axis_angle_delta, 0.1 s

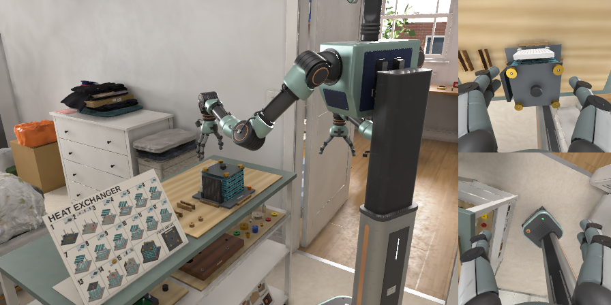R 385 -209 127, -1 0 -100, -64 -77 0, 126, tips 0 -80 143, 12 78 144, -12 79 144. L 515 429 217, 4 -1 -100, 36 -93 2, 114, tips 0 66 145, 12 -64 147, -12 -65 146. Base. Camera -912 1056 759, 84 -42 -33, -46 -89 -3

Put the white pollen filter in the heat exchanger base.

right position: -0.1 0.0 0.1; rotation: -0.58 -0.82 0.00 0.1; thumb: 0.0 0.1 0.0; index: 0.0 0.0 0.0; middle: 0.0 0.0 0.0
left position: -3.5 -1.4 2.1; rotation: -0.60 -0.79 0.08 0.5; gripper: 11.4; thumb: 0.0 0.0 0.0; index: 0.0 0.1 0.0; middle: 0.0 0.0 0.0
base: 0.0 0.0 0.0
